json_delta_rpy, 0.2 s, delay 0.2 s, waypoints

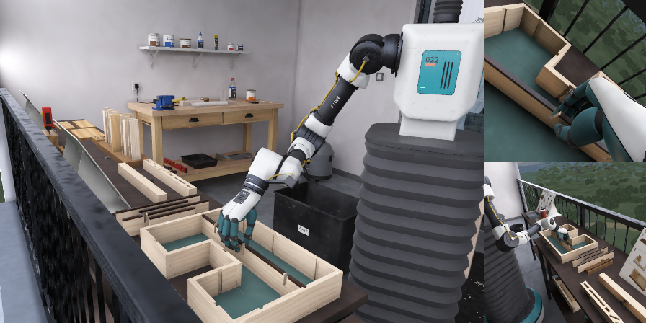R 390 -400 56, 5 4 -100, 93 -37 3, 18, tips 15 31 125, 21 63 126, 4 63 126, -12 64 122, -27 64 109. Base. Camera 1127 -64 509, -87 -40 -28, -43 90 3

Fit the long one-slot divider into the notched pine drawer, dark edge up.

{"arm": {"position": {"x": -0.8, "y": 0.0, "z": 32.3}, "rotation": {"roll": -0.2, "pitch": 0.2, "yaw": 0.3}, "thumb": {"thumb_x": 0.0, "thumb_y": 0.3, "thumb_z": 0.0}, "index": {"index_x": 0.0, "index_y": -0.4, "index_z": 0.0}, "middle": {"middle_x": 0.0, "middle_y": -0.4, "middle_z": -0.7}, "ring": {"ring_x": 0.0, "ring_y": -0.5, "ring_z": 0.1}, "little": {"little_x": -0.1, "little_y": 1.2, "little_z": 0.0}}, "base": {"forward": 0.3, "left": 0.4, "turn_left": 0.0}}
